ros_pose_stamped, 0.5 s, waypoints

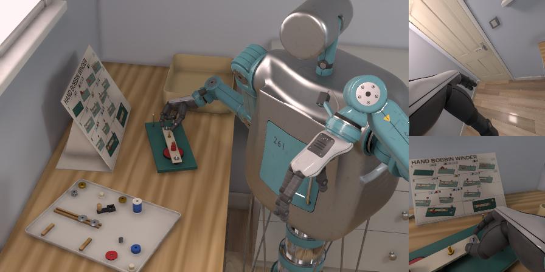R 37 -643 49, 70 22 -68, 30 -95 1, 16, tips 16 25 124, 15 68 125, 6 45 62. L 426 267 504, 0 0 -100, -100 0 0, 96, tips 15 12 123, 21 -106 124, 4 -106 125. Base. Camera 1133 766 1188, -56 -62 -55, -76 65 5
right_pose: {position: {x: 0.0373, y: -0.6432, z: 0.0490}, orientation: {x: -0.907, y: -0.142, z: -0.393, w: 0.058}}
right_gripper: {position: 0.0159}
right_thumb: {thumb_x: 0.0161, thumb_y: 0.0253, thumb_z: 0.1241}
right_index: {index_x: 0.0153, index_y: 0.0676, index_z: 0.1253}
right_middle: {middle_x: 0.0064, middle_y: 0.0449, middle_z: 0.0623}
left_pose: {position: {x: 0.4257, y: 0.2665, z: 0.5037}, orientation: {x: 0.707, y: -0.707, z: 0.000, w: 0.001}}
left_gripper: {position: 0.0960}
left_thumb: {thumb_x: 0.0152, thumb_y: 0.0120, thumb_z: 0.1231}
left_index: {index_x: 0.0212, index_y: -0.1057, index_z: 0.1242}
left_middle: {middle_x: 0.0041, middle_y: -0.1062, middle_z: 0.1253}
base: {forward: 0.0000, left: 0.0000, turn_left: 0.000}

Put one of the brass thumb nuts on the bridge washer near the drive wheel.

right_pose: {position: {x: 0.0705, y: -0.6283, z: 0.0747}, orientation: {x: -0.910, y: -0.159, z: -0.377, w: 0.063}}
right_gripper: {position: 0.0158}
right_thumb: {thumb_x: 0.0151, thumb_y: 0.0252, thumb_z: 0.1241}
right_middle: {middle_x: 0.0064, middle_y: 0.0439, middle_z: 0.0673}
